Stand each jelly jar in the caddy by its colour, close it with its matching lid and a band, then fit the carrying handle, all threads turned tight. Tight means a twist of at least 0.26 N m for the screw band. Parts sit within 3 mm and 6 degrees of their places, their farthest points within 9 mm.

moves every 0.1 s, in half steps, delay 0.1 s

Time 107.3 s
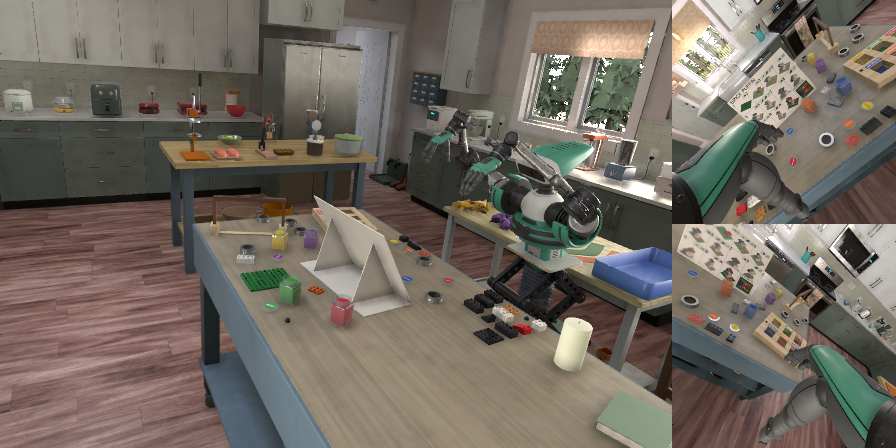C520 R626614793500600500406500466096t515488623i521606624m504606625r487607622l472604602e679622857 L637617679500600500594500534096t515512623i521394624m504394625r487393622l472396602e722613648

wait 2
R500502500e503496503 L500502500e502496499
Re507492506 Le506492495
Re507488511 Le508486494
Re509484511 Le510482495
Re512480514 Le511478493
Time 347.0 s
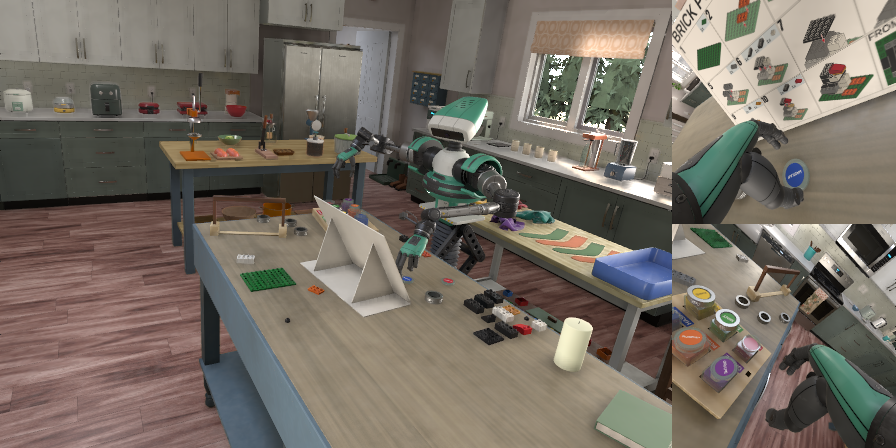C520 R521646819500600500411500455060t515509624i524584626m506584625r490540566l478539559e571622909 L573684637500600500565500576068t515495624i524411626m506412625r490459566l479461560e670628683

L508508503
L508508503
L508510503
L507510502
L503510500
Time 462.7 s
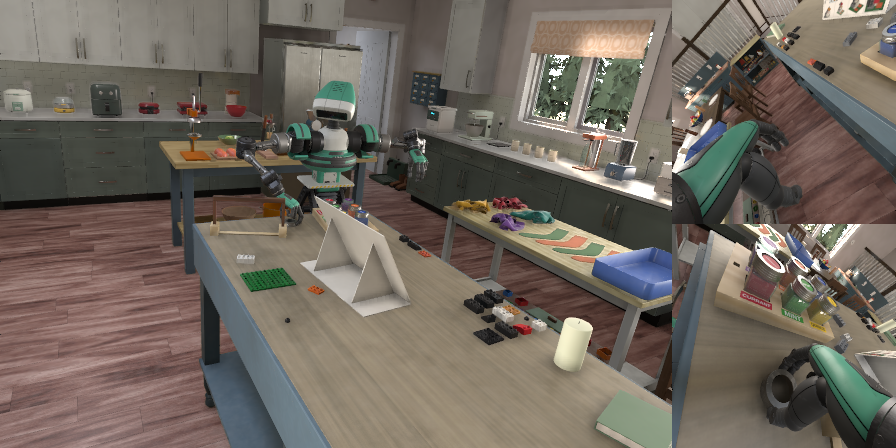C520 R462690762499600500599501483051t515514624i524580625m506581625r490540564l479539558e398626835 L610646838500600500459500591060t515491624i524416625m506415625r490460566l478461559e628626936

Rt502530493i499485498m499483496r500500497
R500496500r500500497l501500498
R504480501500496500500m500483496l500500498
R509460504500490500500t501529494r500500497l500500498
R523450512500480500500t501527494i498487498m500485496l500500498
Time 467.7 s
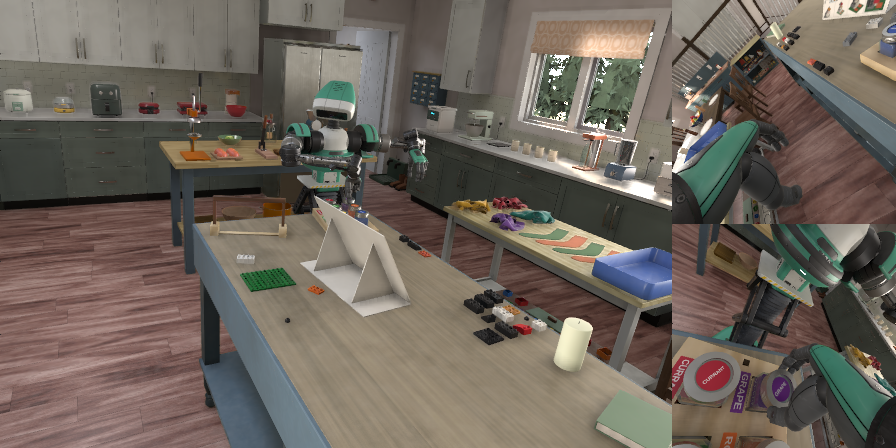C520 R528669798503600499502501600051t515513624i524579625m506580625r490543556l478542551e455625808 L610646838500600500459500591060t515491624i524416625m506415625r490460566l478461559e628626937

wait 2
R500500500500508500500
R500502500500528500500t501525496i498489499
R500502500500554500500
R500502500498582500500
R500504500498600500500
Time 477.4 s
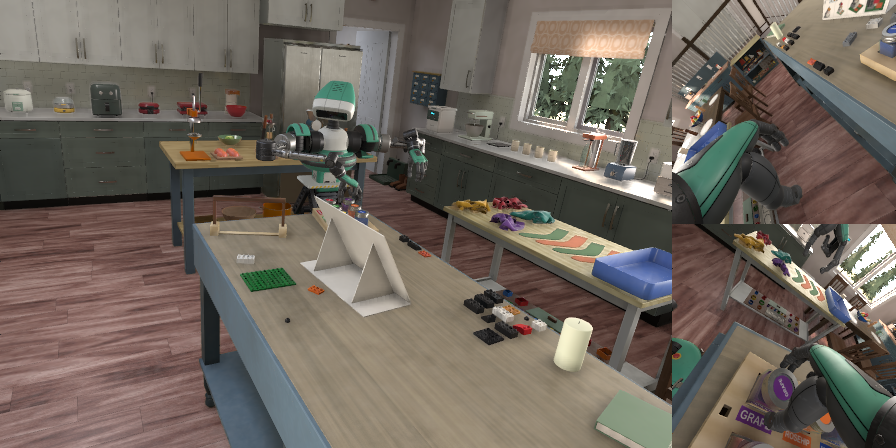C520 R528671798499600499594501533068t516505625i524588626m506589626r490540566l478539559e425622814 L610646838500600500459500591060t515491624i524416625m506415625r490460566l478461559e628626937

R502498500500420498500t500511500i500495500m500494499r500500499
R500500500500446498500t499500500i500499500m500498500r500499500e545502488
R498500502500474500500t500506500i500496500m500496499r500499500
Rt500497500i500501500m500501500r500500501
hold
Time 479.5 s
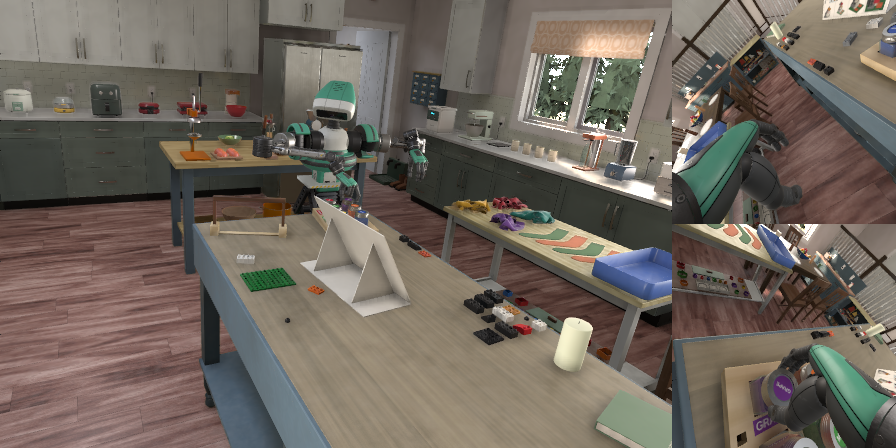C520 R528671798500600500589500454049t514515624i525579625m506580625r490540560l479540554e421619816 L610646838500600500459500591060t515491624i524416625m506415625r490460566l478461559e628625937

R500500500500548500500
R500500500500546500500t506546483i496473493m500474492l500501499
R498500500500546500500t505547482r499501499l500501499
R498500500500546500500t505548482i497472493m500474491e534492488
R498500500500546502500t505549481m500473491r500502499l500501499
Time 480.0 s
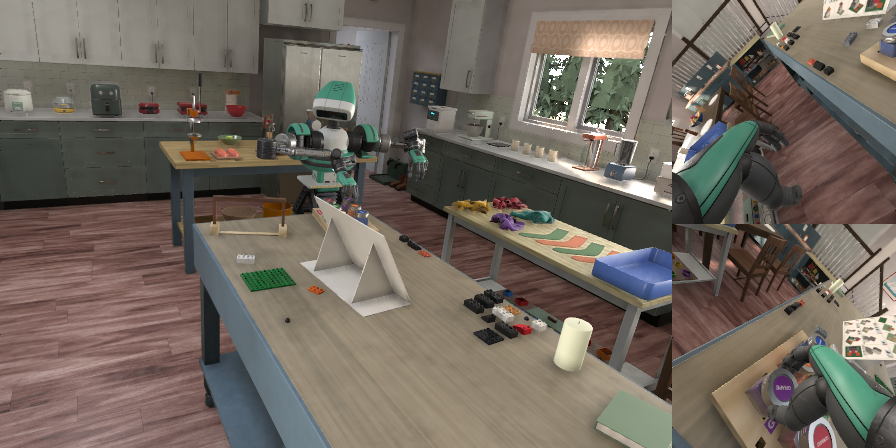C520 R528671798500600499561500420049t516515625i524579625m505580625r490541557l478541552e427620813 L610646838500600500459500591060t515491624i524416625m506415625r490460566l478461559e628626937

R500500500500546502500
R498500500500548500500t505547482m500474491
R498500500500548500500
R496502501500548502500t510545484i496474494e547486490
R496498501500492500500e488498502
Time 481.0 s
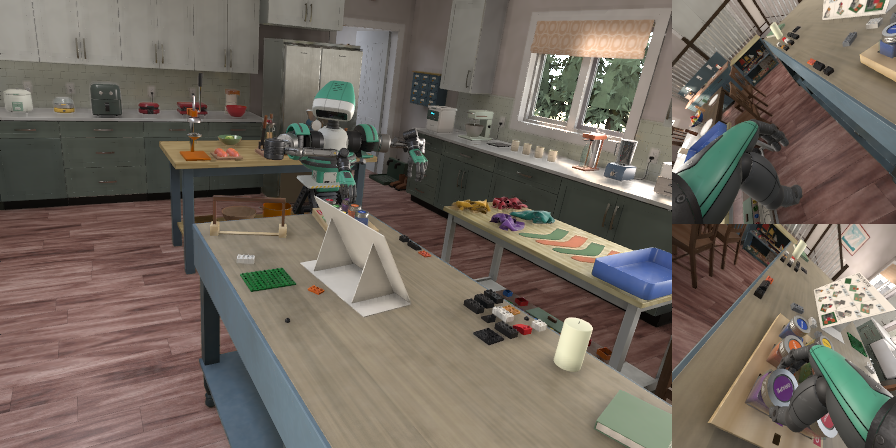C520 R528671798500600500529500404049t512515624i526578626m506580625r490543556l478542551e436619811 L610646838500600500459500591060t515491624i524416625m506415625r490460566l478461559e628625937

R498498502500516500500t512543486i494476494
R498498500500514500500t513542486m499477493
Rt515543486
Rt516545485m499476493
Rt516546484i496474493m499475492
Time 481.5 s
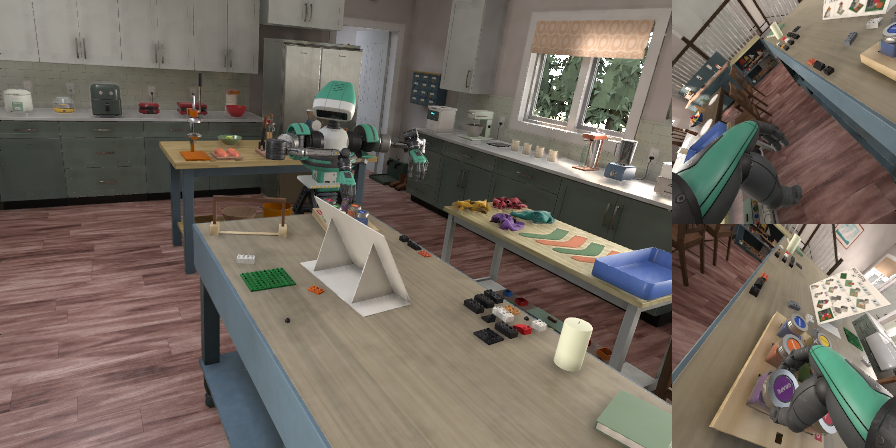C520 R529671798500600500523500403050t511514624i524578626m506580625r490543556l478542551e437619810 L610646838500600500459500591060t515491624i524416625m506415625r490460566l478461559e628625937

Rt512536490i497480496m500481495
R498498502500498500500t501513499i499493500m500494499
R498498502500494500500t496500500i501500500m500501500
R498500502500494500500t497499500i500501500m500502500
R498500502t497499500i500501500m500502500
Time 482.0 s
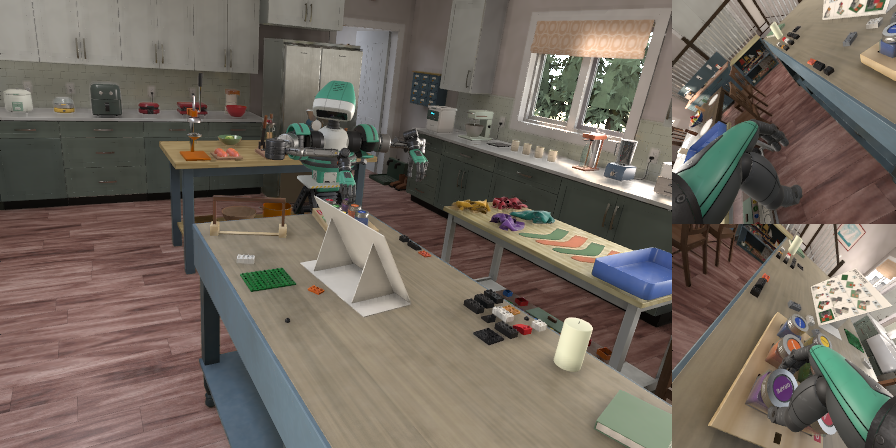C520 R528671798500600500525500403052t513513625i524580626m506581626r490543556l478542551e436619810 L610646838500600500459500591060t515491624i524416625m506415625r490460566l478461559e628625937

Rt499499499i500501500m500502500
Rt500495499i500504500m500505500r500499501l500499501
Rt502491499i499510499m500510499r500497503
Rt503493500i499510499r500498506l501498505
Rt503497501i500504500m500503500r500499504l500499503
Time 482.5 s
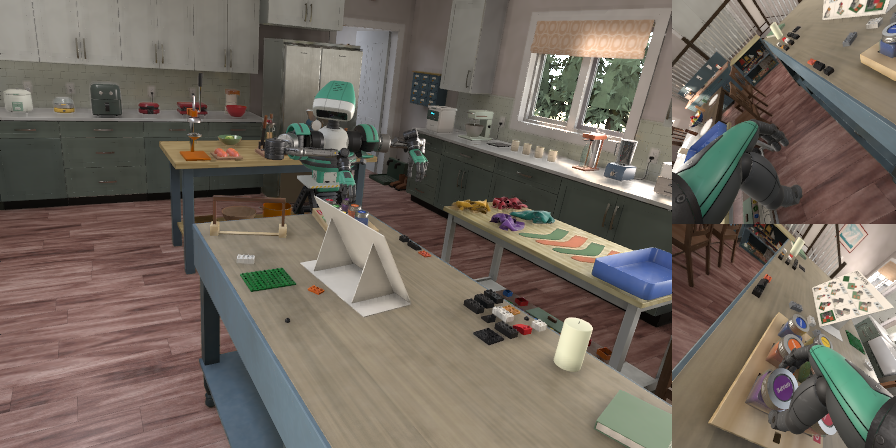C520 R528671798500600500526500404068t512506624i524588626m506590625r490541558l478541552e436619810 L610646838500600500459500591060t515491624i524416625m506415625r490460566l478461559e628625937

Ri500498500m500498500r500500503l501499506
R500498500t502503500i500498500m500499500r500500505l500499505
R500484500t501508500i500494500m500494500
R500466500t501512500i500489500m500489500l500500502
R481448487500502500500t500512500i500488500m500488500
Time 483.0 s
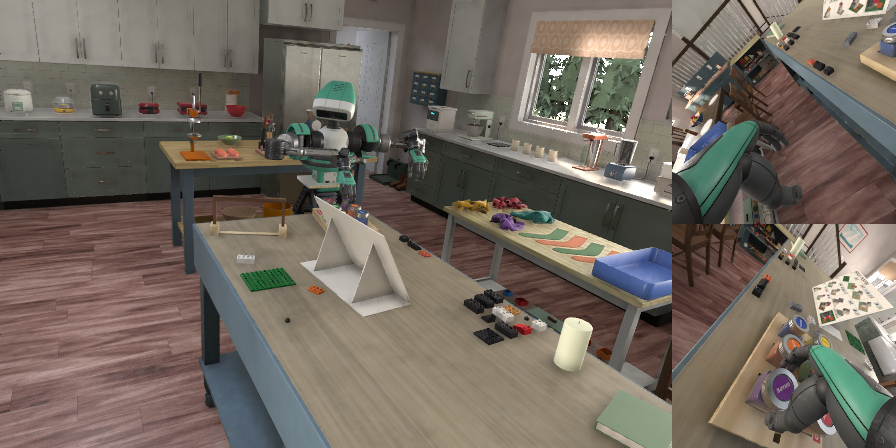C520 R528670798500600500526500404066t515507624i524588625m506589625r490540565l478539559e436619810 L610646838500600500459500591060t515491624i524416625m506415625r490460566l478461559e628625937

R456442471t499500500i500493500
R431442458500504500500t501514498i499494499m500493499r500500499l501500499
R418448450t500501500i500497500m500498500r499500500l501500500e423486532
R413452447500504500500t500503500m500497500e423486536
R413454445500504500500t501512498i500492499m500492499r500500499l500500499
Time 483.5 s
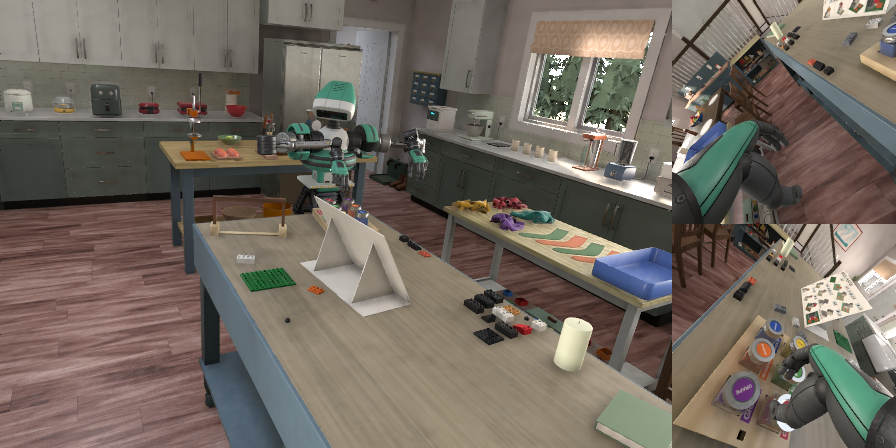C520 R516656790500600500524500403038t516522624i523575625m506575625r490540565l479539559e424615815 L610646838500600500459500591060t515491624i524416625m506415625r490460566l478461559e628626937

R415454444500504500500t500499500i500499500m501500500r501500500l500500499
R415456446500504500500i500501500m500501500r500500501l500500501
R415456444500504502500l500500501
R413458445500504502500
R410466443500504500500
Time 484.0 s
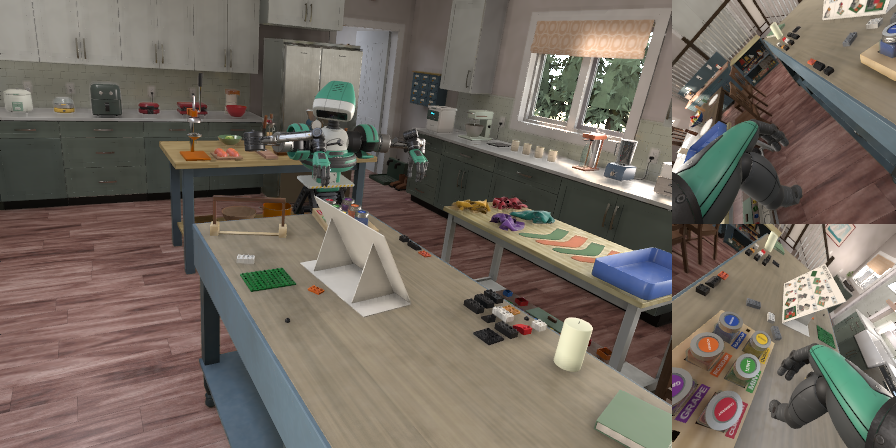C520 R494645776500600500521500402038t515520624i524573625m506574625r490540566l479539560e408615825 L610646838500600500459500591060t515491624i524416625m506415625r490460566l478461559e628626937

R408474443500504500500
R408486441500504500500
R408494441500506500500
R406500440
R406500440500504500500
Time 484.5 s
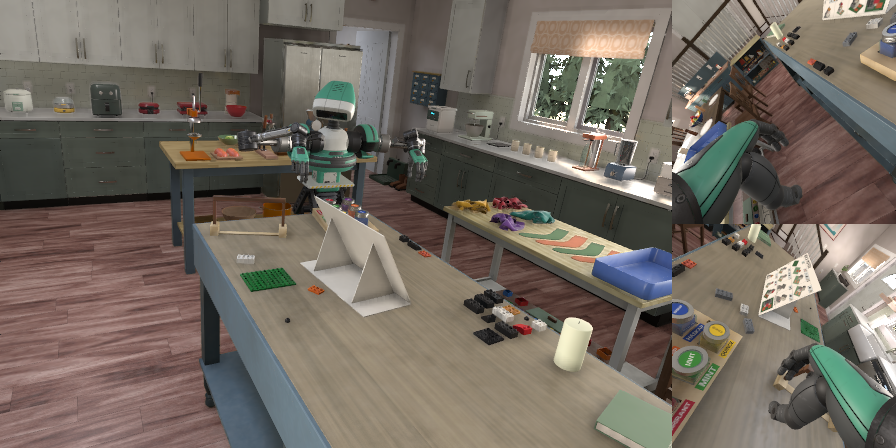C520 R471639761500600500517500402039t515519624i524574625m506574625r490540566l479539560e400617833 L610646838500600500459500591060t515491624i524416625m506415625r490460566l478461559e628626937

R406500440500504500500
R406502442500504502500
R406504442498504502500e497498507
R406506442498504500500e499496504
R406508440498506500500e504496497
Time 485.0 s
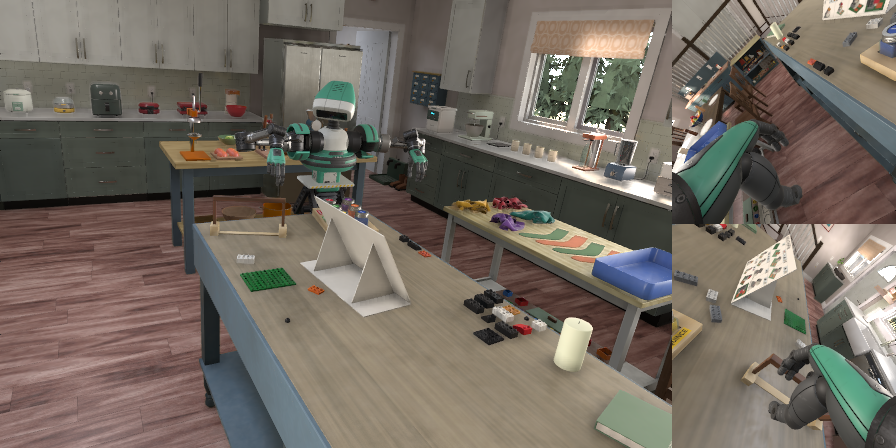C520 R444640744500600501514501401039t515519624i524574625m506574625r490540566l479539560e397618836 L610646838500600500459500591060t515491624i524416625m506415625r490460566l478461559e628625937

R406512442e510500490
R410512441498504500500e514500485
R414514442498504500500e519498480
R429518454e517496481
R452520470
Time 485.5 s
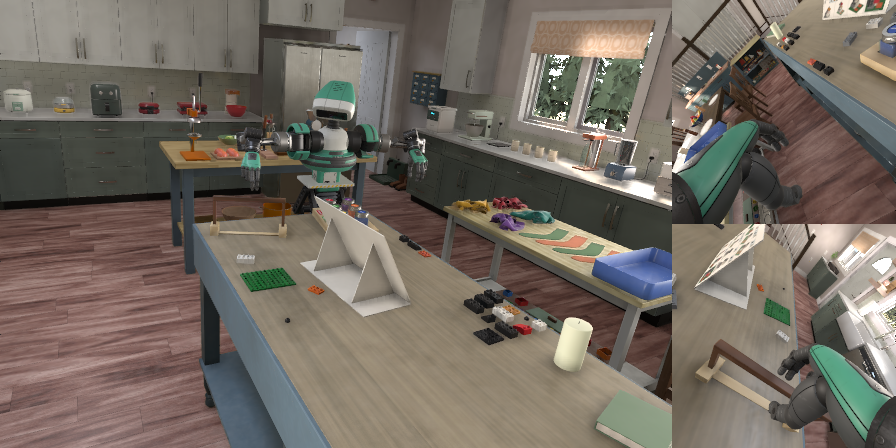C520 R423643730500600501511501401039t515519624i524574625m506574625r490540566l479539560e400618833 L610646838500600500459500591060t515491624i524416625m506415625r490460566l478461559e628625937

R475516484
hold
R500500500500502500500
hold
R500500500
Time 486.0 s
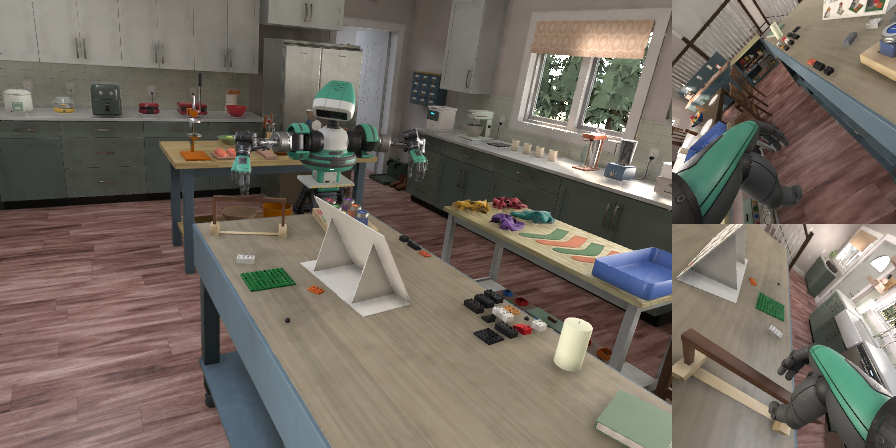C520 R416646726500600500510500400039t515519624i524574625m506574625r490540566l479539560e401617831 L610646838500600500459500591060t515491624i524416625m506415625r490460566l478461559e628625937

hold
R499508496
R500516490500498500500
R500528488
R499534494t500501500
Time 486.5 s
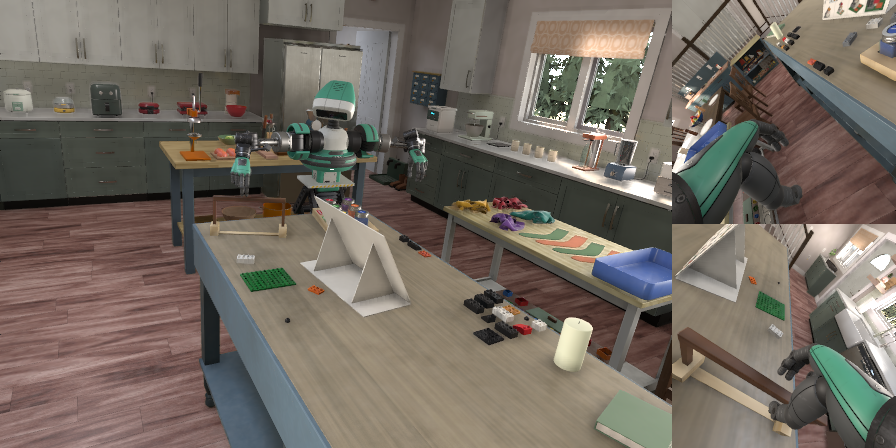C520 R416648725500600501510501401039t515519624i524574625m506574625r490540566l479539560e402618831 L610646838500600500459500591060t515491624i524416625m506415625r490460566l478461559e628625937

R500530498t500505500i500496500m500496500
R500522500
R500510500t500504500i500496500m500496500
Rt500504500i500496500m500496500
Ri500496500m500496500
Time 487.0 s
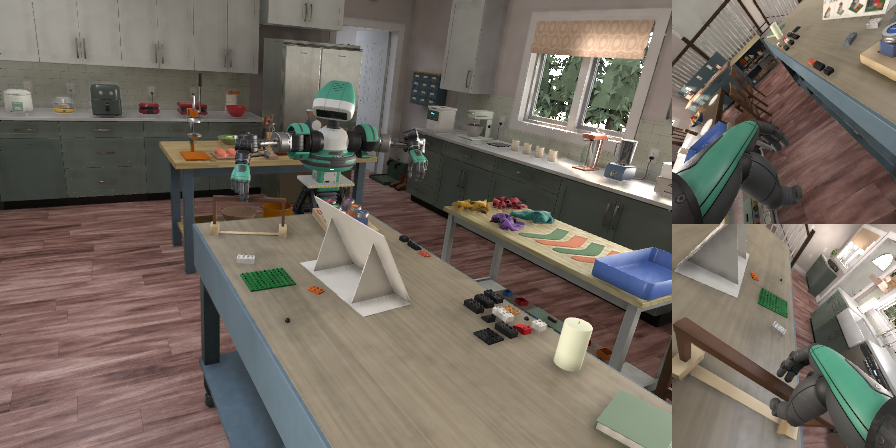C520 R416654724500600501510501401029t515524624i524569625m506569625r490540566l479539560e402619831 L610646838500600500459500591060t515491624i524416625m506415625r490460566l478461559e628625937

Rt500503500i500496500m500496500
Rt500503500i500496500m500496500
Rt500504500i500496500m500496500
Ri500496500m500496500
Rt499504500i500496500m500496500
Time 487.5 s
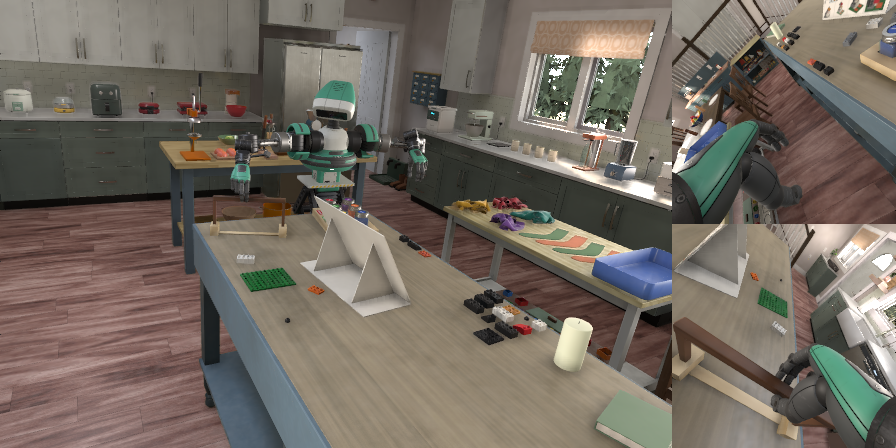C520 R416654724500600501510501401019t516529624i524563625m506563625r490540566l479539560e402619831 L610646838500600500459500591060t515491624i524416625m506415625r490460566l478461559e628625937

Rt499504500i500496500m500496500
Rt500499500i500495500m500496500
Rt501506498i499497499m500498499r500500499
Rt502517495i499494498m500494497r500500497l500500497
Rt503528490i498491496m500491495l501500497
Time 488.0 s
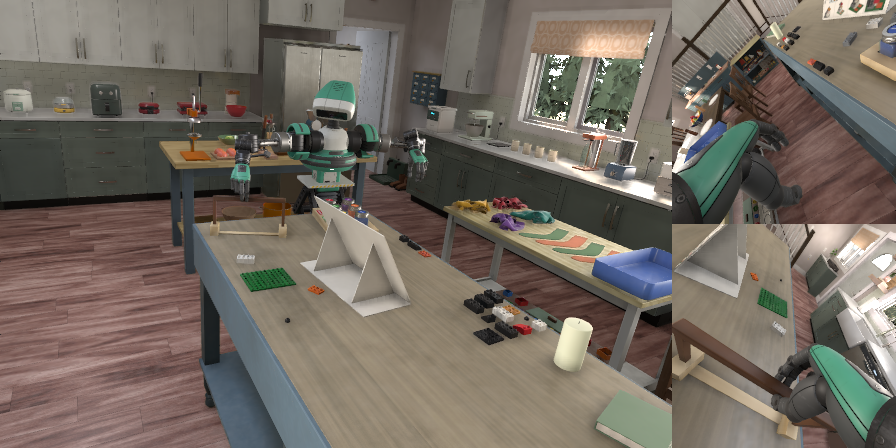C520 R416654724500600501510501401015t515530624i524559625m506560625r490540566l479539560e402619831 L610646838500600500459500591060t515491624i524416625m506415625r490460566l478461559e628625937

R500486502i498489496m500489495r500500497
R500466502t502526490i498487495m499487494r500500497l501501497
R500448500i498486495
R500442500r500500497l500500498
R513438506500492500500r500501497l500500498
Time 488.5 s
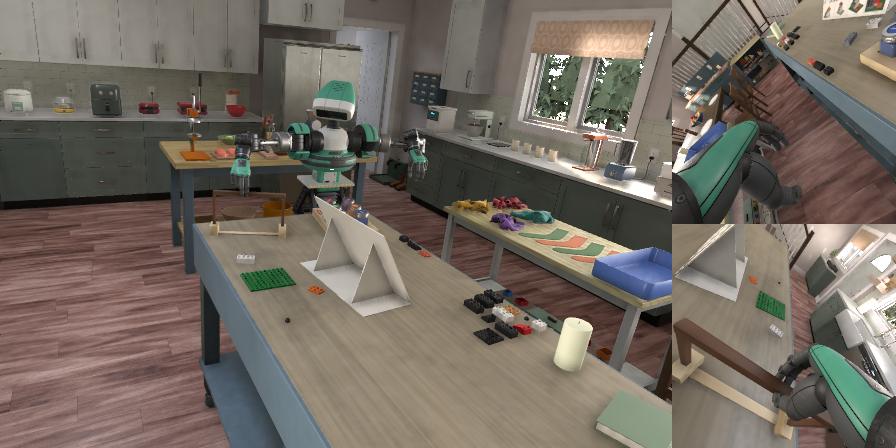C520 R416647724500600501510501401012t515532624i524560625m506560625r490540561l479540555e402618830 L610646838500600500459500591060t515491624i524416625m506415625r490460566l478461559e628625937

R528438511500480500500
R552446519500470500500
R572456528500464500500r500501498l500501498
R583464534502460502500e502488500 Le502500500
R585468533502458500500
